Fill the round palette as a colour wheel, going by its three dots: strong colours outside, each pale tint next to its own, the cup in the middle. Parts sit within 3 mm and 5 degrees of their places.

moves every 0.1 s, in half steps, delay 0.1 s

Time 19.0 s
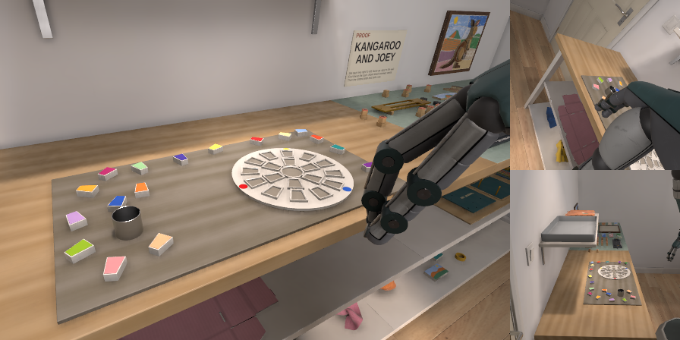C529 R536527286500600500409500542096t515488623i521606624m504606625e525397295

hold
Rm500498500
Ri498500500m500481499
Ri496500500m500456485
Ri495500500m501444462
Rm502457456
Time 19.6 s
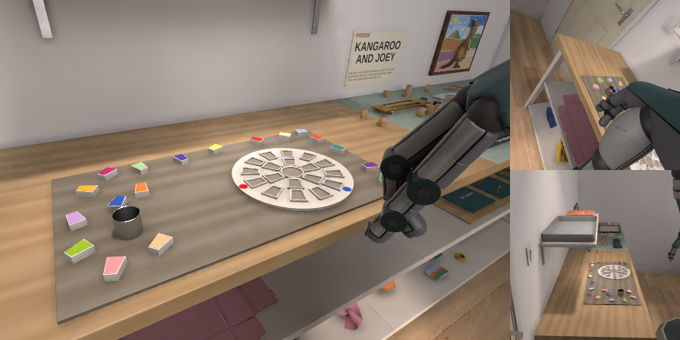C529 R536527286500600500409500542087t515488623i519605624m504574618e525397295

Ri498500500m502481467
Rm501495486
Rm501498493
Rm500500495
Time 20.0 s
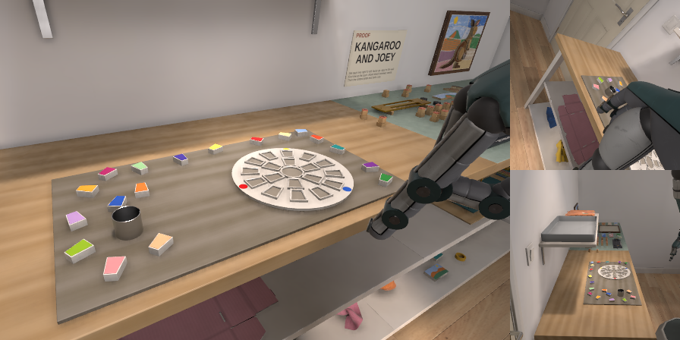C529 R536527286500600500409500542071t515488623i516605624m506544579e525397295

B505500500
B518500500
B534500500
B546500500
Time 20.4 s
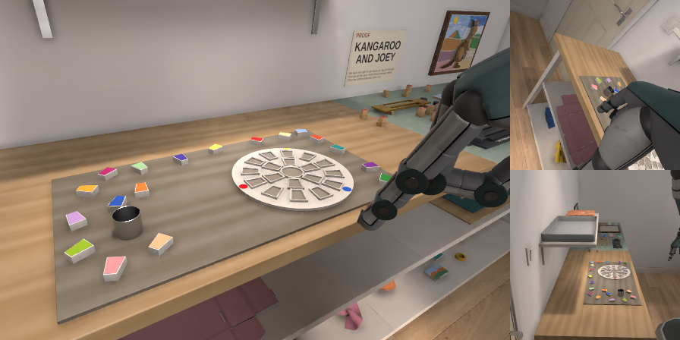C529 R534527289499600500409499542072t515488623i516605624m506544574e524397297

B549500500
B544500500
B531500501
B514500501
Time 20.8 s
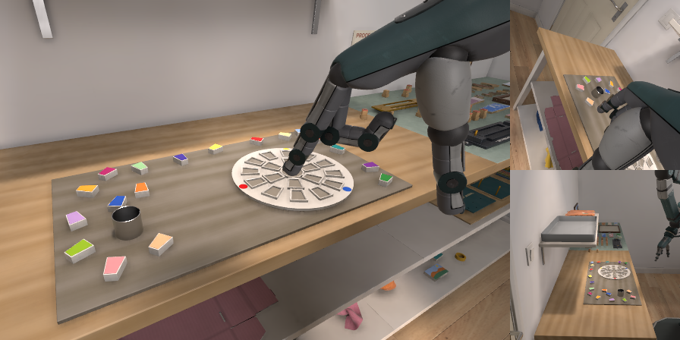C529 R523528307500600499409500542072t515488623i516605624m506544574e514397314

hold
hold
hold
hold
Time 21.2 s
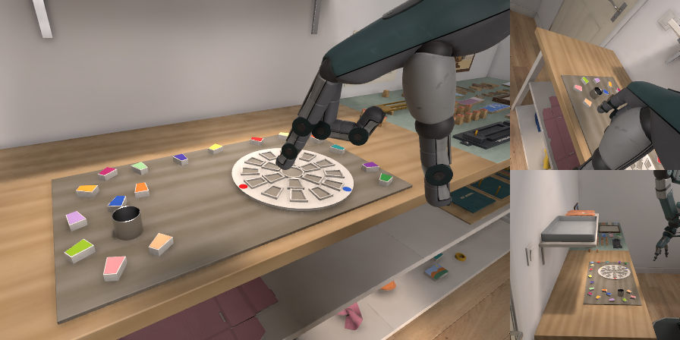C529 R523527307500600500409500542072t515488623i516605624m506544574e512397316

hold
hold
hold
R488492505496504502500t500511501i499489501
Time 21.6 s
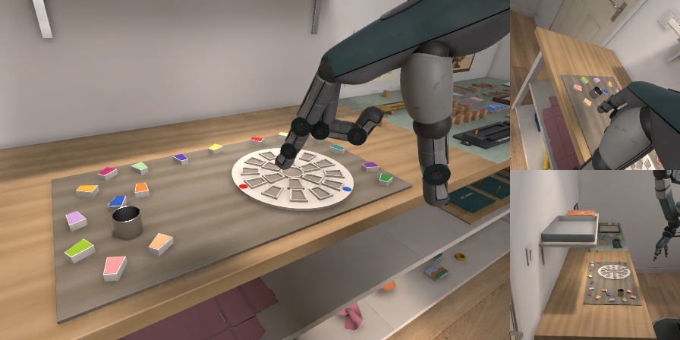C529 R523527307500600500409500542072t515488623i516605624m506544574e512397316

R471490512493510505500
R447502518488520508500t500514501i500487501
R429520523481528513500t500512500i500487500
R407538531476536519500t500513500i500487500
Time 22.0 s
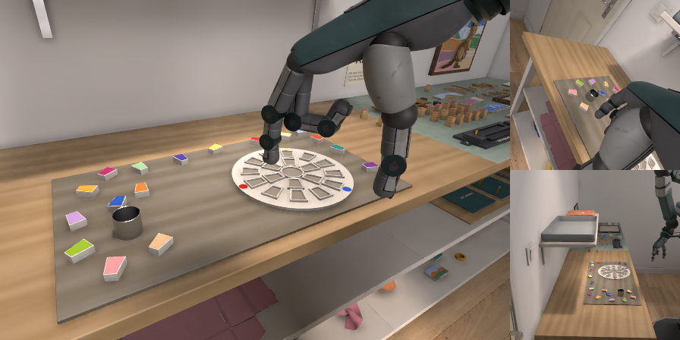C529 R515527310495600493414499551052t515501624i515592625m506544574e513394316

R395550536472542523500t500512500i500488500
R388560538471544528500t500512500i500489500
R388564538472542532500t500510500i500495500
R391568537473540537500t500502500i500495500
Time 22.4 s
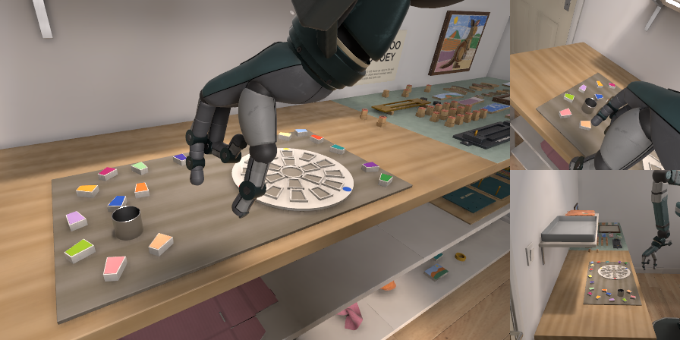C529 R492538316474594478433499574030t515515624i515577625m506544574e511402316

R393574537473538543500t500502500
R405572534478532544500
R420568528480526541500t501510498i501490498m500500498
R445560521485518532500t500503500i500496500m500499500
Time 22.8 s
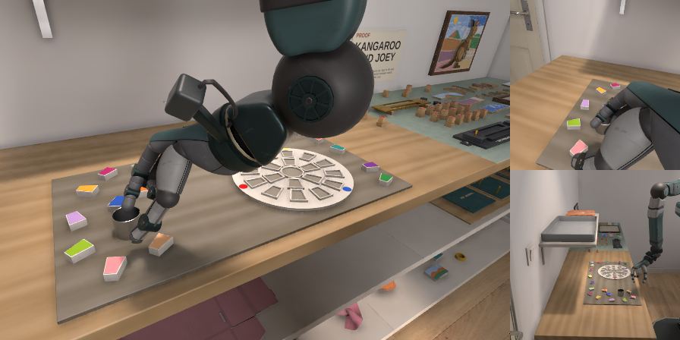C529 R469552323442577472454498589025t515518624i515574625m506544574e508424316

R468550512492510522500t501509498i501491498m500500498
R488528508t499497501i499505501m500500501
R499510504
Rm500500502
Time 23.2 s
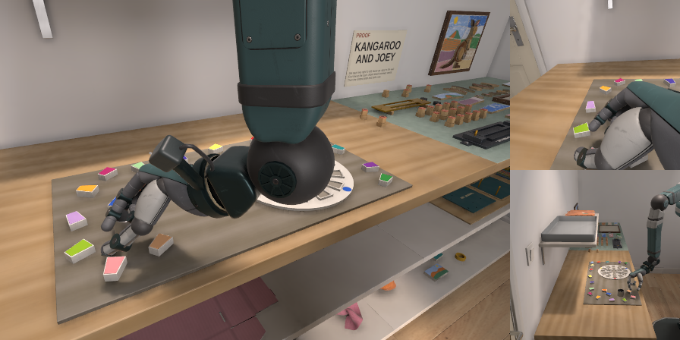C529 R462560325431567472461497592017t516524624i516569625m506544573e510440315

hold
Rt500499500
hold
R500500500
hold
Re499500502
Re496500502
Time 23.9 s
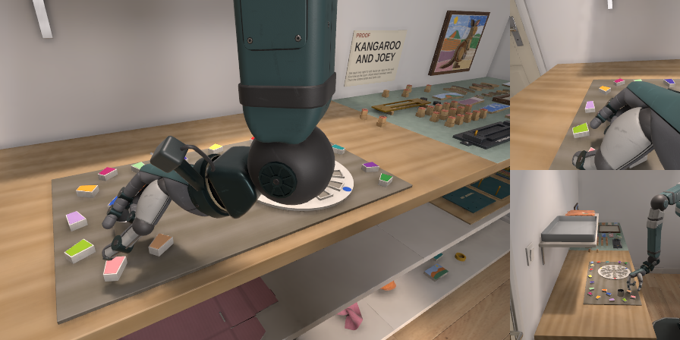C529 R462560325431567472461497592023t515520624i515573625m506544574e510440315

R500498500
R499496502e496498502
Re496498505
hold
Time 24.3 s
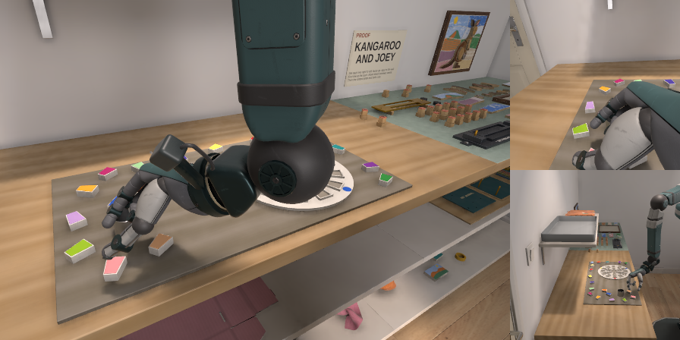C529 R462560325431567472461497592023t515520624i515573625m506544574e509440315

hold
hold
hold
hold
hold
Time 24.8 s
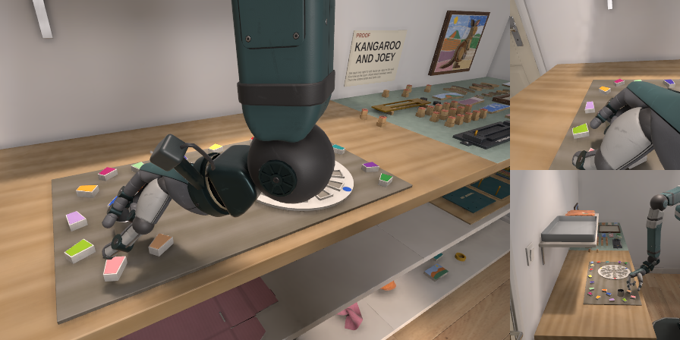C529 R462560325431567473461497592023t515520624i515573625m506544574e509440315

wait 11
R500498500
hold
hold
Re497500503
Re496500505
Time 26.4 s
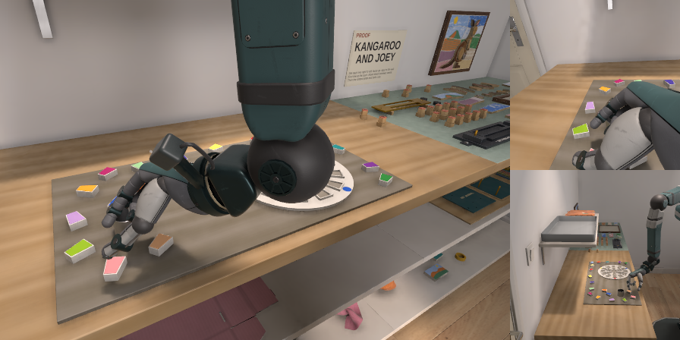C529 R462560325431567472461497592023t515520624i515573625m506544574e509440315

hold
Re497498503
Re499500502
hold
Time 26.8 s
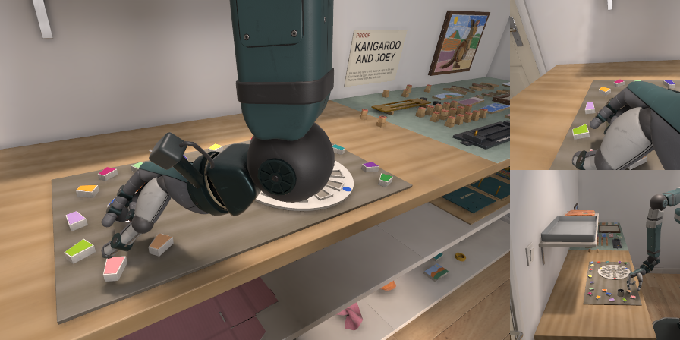C529 R462560326431567473461497592023t515520624i515573625m506544574e508440316

hold
hold
hold
hold
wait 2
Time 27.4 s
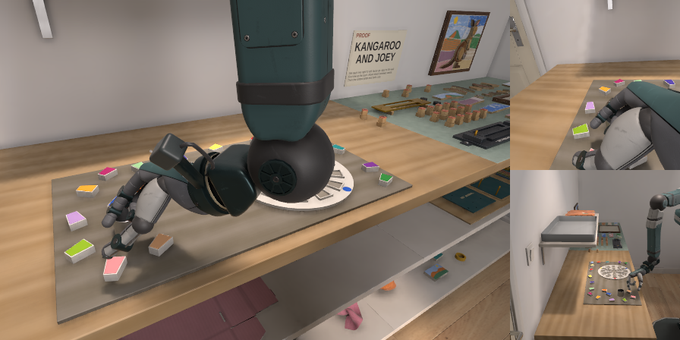C529 R462560325431567472461497592023t515520624i515573625m506544574e508440316

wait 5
R500498500e497500500
Re497498500
Re499500502
Re499498502
hold
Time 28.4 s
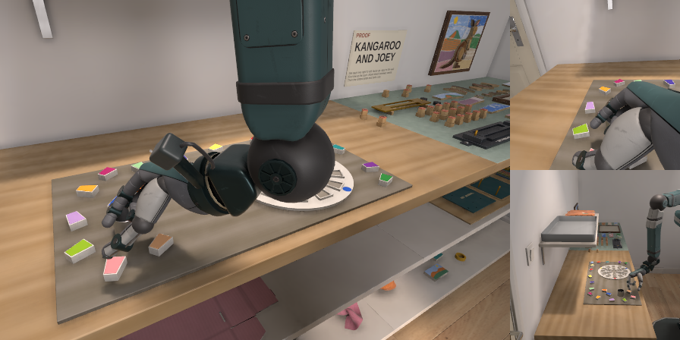C529 R462560325431567472461497592023t515520624i515573625m506544574e508440316

R500502500
R500514500e500514500
R500530500e500530500
R500542500e500542500
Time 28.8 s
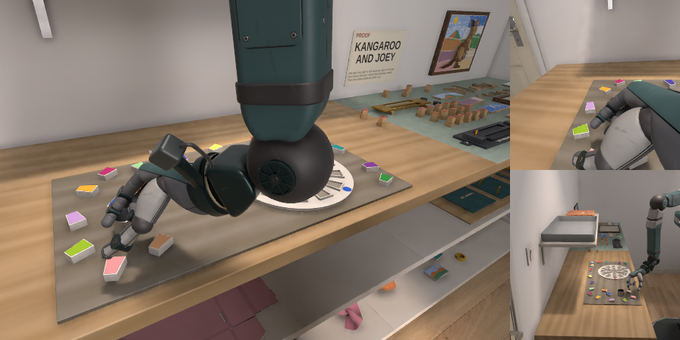C529 R462561325431567472461497592023t515520624i515573625m506544574e508441316

R500544500e500544500
R502538501e500540500
R502524501e500524500
hold
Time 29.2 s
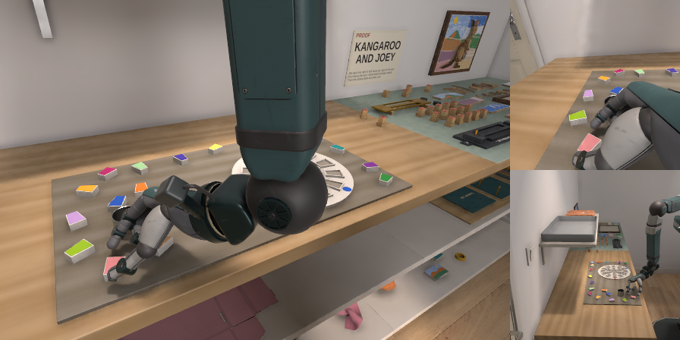C529 R462570325431567472461497592023t515520624i515573625m506544574e508449316

hold
hold
hold
R493504508
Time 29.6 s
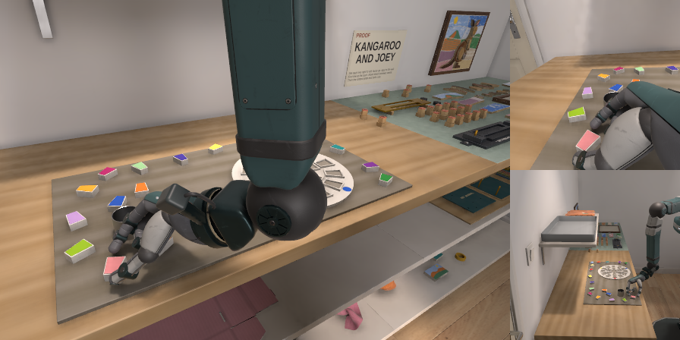C529 R462571326431567473461497592023t515520624i515573625m506544574e508451316

R487508512499502502500
R489514509
R497518503t500506500i500495500
R502516501
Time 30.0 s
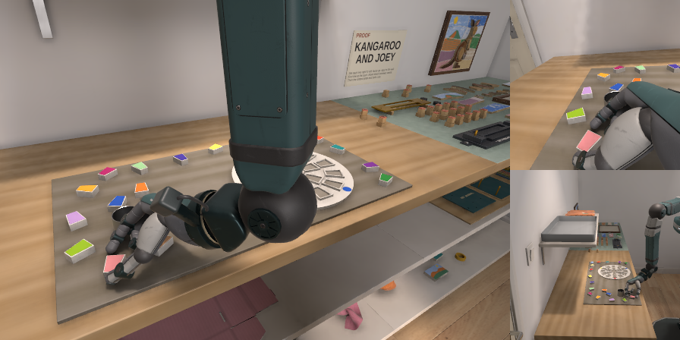C529 R460573327430567473461497592023t515520624i515573625m506544574e508452316

R502512501i500494500
Rt498505500i500494500
Rt497505500i500494500
Rt497506500i500493500
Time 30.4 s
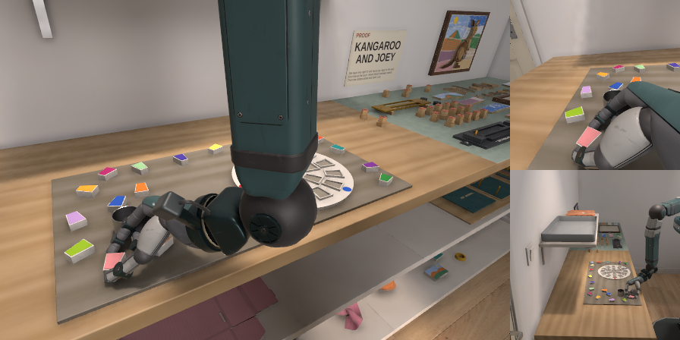C529 R460573328430566473462497592017t518524625i516569626m506544574e508454316

Rt497503499i500496499
Rt497507498i500492498m500500498
Rm500500497
Rt497508498i500491498
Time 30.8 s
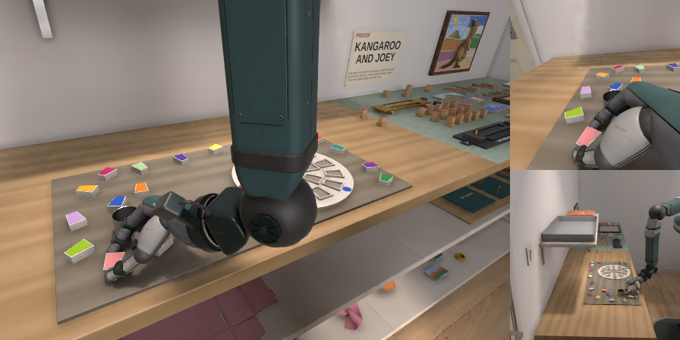C529 R460574328430566473462497592015t518526625i516569626m506544573e509454316

Rt497506499m500500497
Rt498505499i500494499
R501504498t499501500i500498500m500500501
R500500500t500499500i500501500
R499498502t500498500i500502500
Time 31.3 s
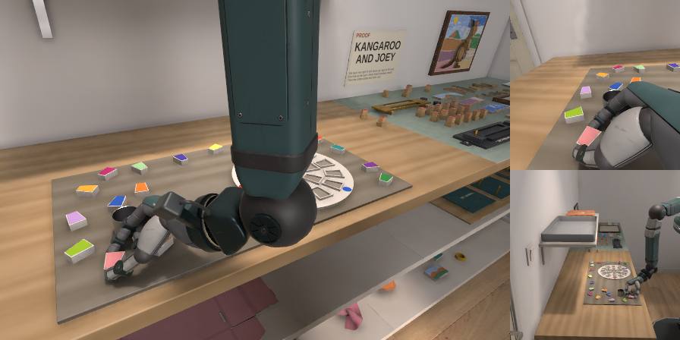C529 R460573328430566473462497592015t518526625i516569626m506544570e509454316

R500496500t500498500
R500490500
R500486500501498498500
R500490500504494490500t498500500i499499500m500500501
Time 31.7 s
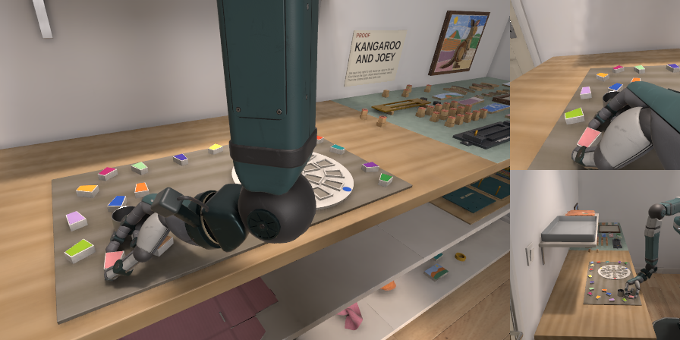C529 R460572328430567473462497592018t518524625i516570626m506544572e508452317

R497492500510488479500m500500502
R494492500519476463500t497500499i499499499
R493490499529462451500
R493488496539448446500t499500500
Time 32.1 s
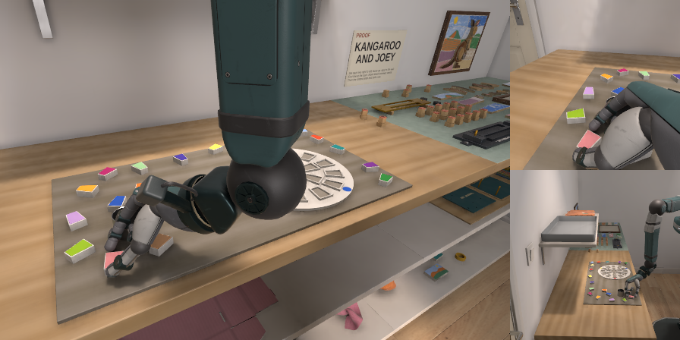C529 R460571328444578473453497588017t516524625i515570626m506543574e508445316

R494488495546436447500
R495488496549428455500
R497490495551424462500
R499492492553422472500
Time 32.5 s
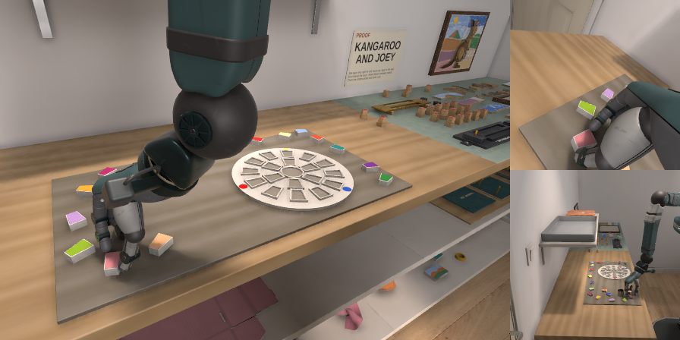C529 R460570328485598487419496559017t515524624i515569625m506544574e509433314

R502494489555422482500
R506498490553430491500
R505498491546442495500
R505500494535460499500
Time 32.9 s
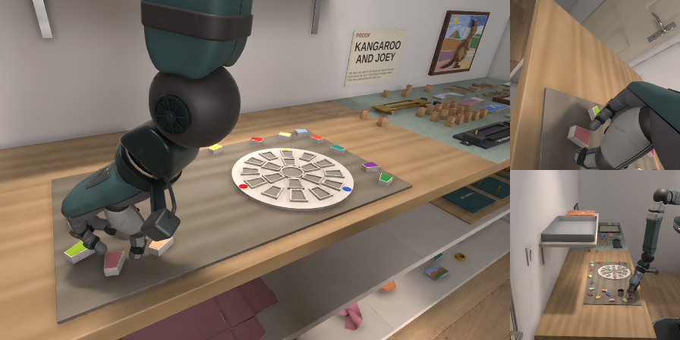C529 R461568327498597523400497507017t515524625i515569625m506544574e508431311

R503500497523474501500
R503500497511488502500
R501500498
hold
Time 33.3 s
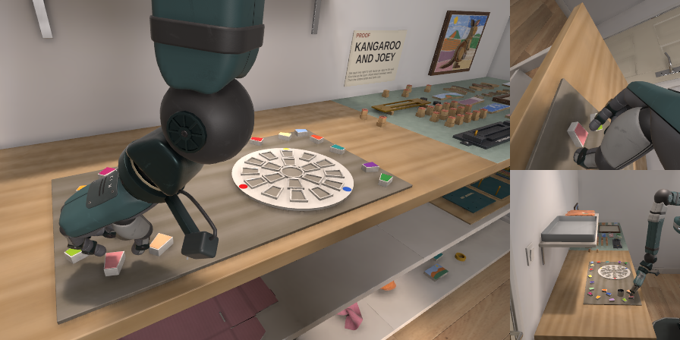C529 R461568327492591540401497485017t515524625i515569625m506544574e507432310

hold
R490504499503496500500
R481510497504494501500
R484516497503496500500
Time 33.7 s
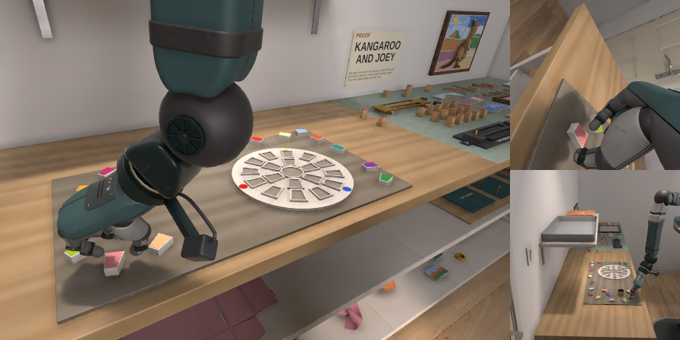C529 R460569327491591541401497483017t515524625i515569625m506544574e507433309

R493518499t500505500i500496500
R500514500
R500508500t500505500i500496500
R501504498t500505500i500495500
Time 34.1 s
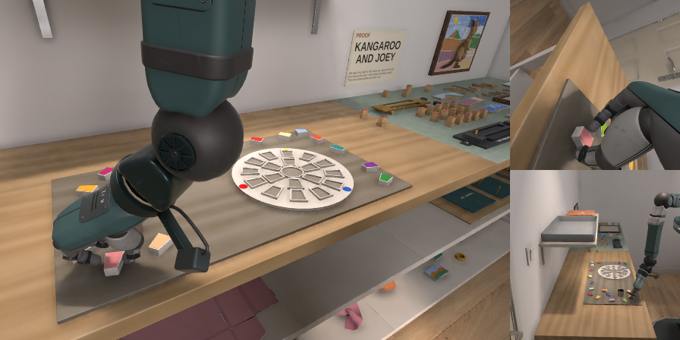C529 R459572327490591541402498482012t515528625i515566625m506544574e506436309

Rt500505500
Ri500495500
R500500497t500502499i500498499
R496500489500498500500t500505498i501495498m500500498
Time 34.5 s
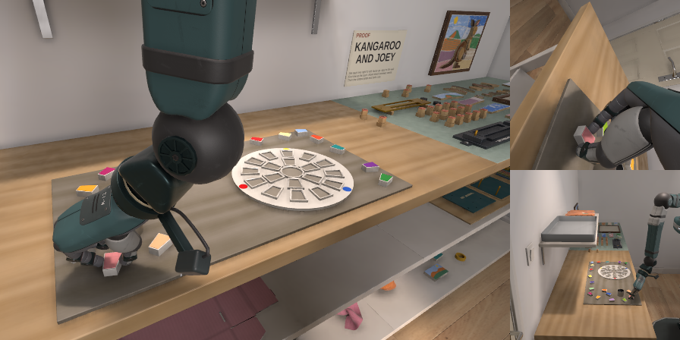C529 R459572327490591541402497482007t515531625i515564626m506544574e506437309

R491500479500494500500m500500497
R490500472500494500500t500506499i501495499
R490500472502492501500m500500497
R496502480515482505500m500500497
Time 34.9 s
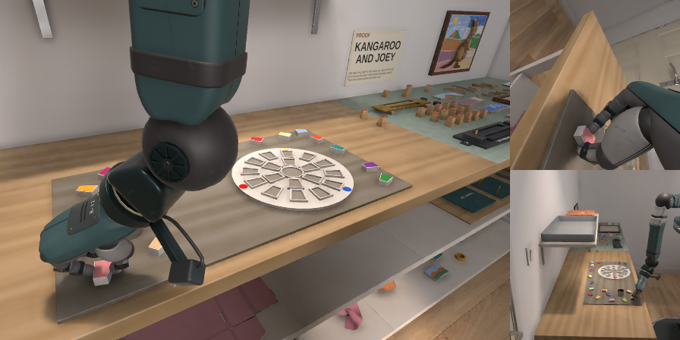C529 R457572322489591541402497479007t515532624i516563625m506544571e505437307

R501504490529472509500m500500497
R505506494536468513500
R505506494537472516500t500504499i500496499m500500498
R504504495525482511500t500501500i500498500m500500501
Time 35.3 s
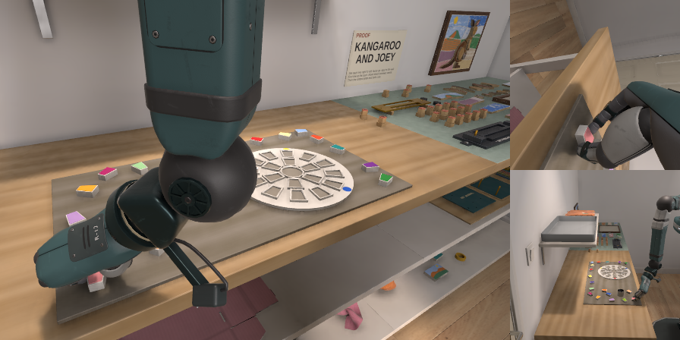C529 R457572321474579555408497460006t515532625i516563625m506544568e504440304

R501498498t500499500i500501500
R500486500t500497500i500503500
R500478503t501500500i500500499
R500482503493506496500t500498500i500502500
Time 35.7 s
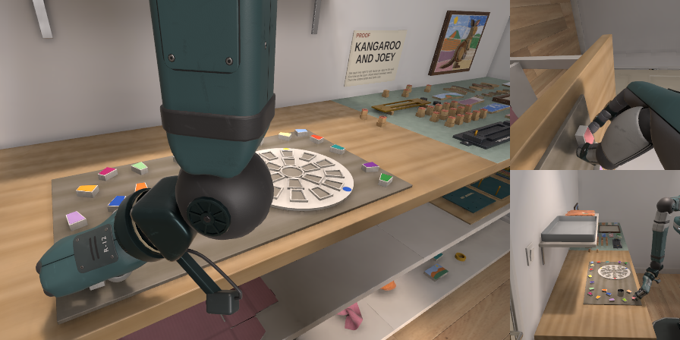C529 R457571320468574559411497455009t515530625i516565625m507544569e504442303

R499490502482512493500t500489500i500510500m500500502
R497492503468524488500i500509501
R498492506453538483500i500507500m500499503
R496490507441556486500m500500503
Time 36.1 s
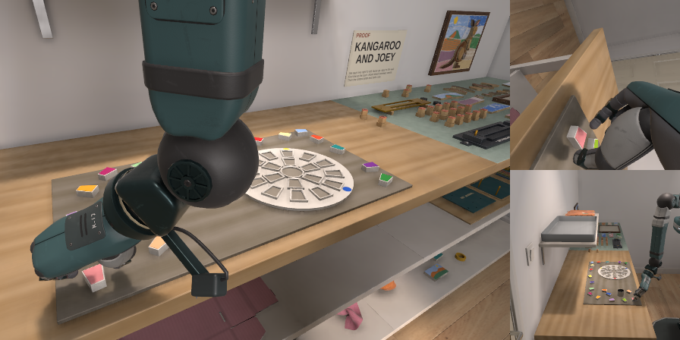C529 R457569321480585549406497467022t515521625i516573626m507544571e505437304

R498492509436568492500t500499500
R502494510435576499500
R506496508437580509500
R508498507442582518500m500500501
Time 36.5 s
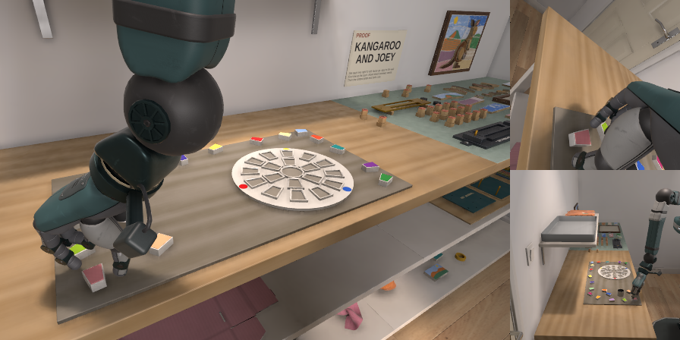C529 R457568321499599510402497518025t515519625i516574625m507544574e507431307

R510500506442580527500
R515502505444578536500
R517504504448572545500
R516506503455560549500
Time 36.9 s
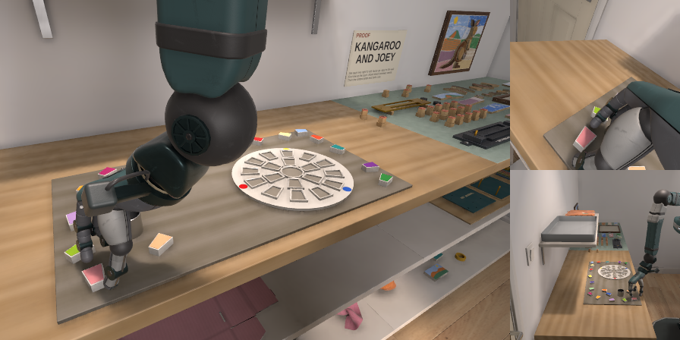C529 R459568320473593476429497570025t515519625i516574625m507544574e507433311

R514506502465544546500
R511506499476530537500
R507504501486518525500
R503502500494508513500
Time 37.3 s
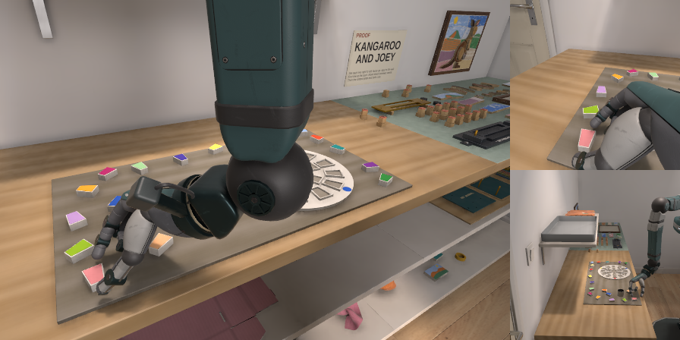C529 R460568320440574469453498588025t515519625i516574625m507544574e507443312

hold
hold
R500500500500500500500
R499500502501498498500
R492500503508492488500
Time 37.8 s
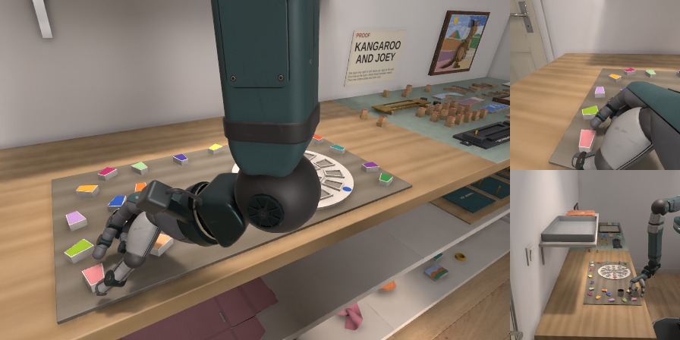C529 R460568320436571470455497589025t515519625i516574625m507544574e507446312

R482500506514484475500
R476500506518478470500
R478502504518478473500
R487510502512486484500
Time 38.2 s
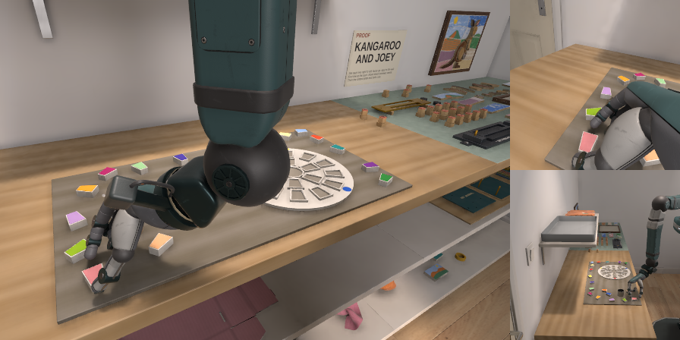C529 R457569321452583471444497583025t515519625i516574625m507544574e507441312

R496516502504494493500t500506500i499495500
R502514501
R502508501t500506500i500495500
R500504500t500506500i500494500
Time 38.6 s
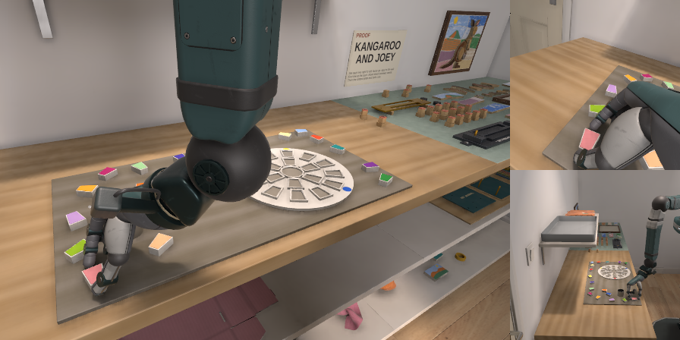C529 R456572322458586472440497580018t515524625i515570625m507544574e507441312

Rt500505500i500495500
Rt500501500i500499500
R500500500501498498500t501504499i501496499m500500499
R498500499507492492500t500506498i501494498m500500497
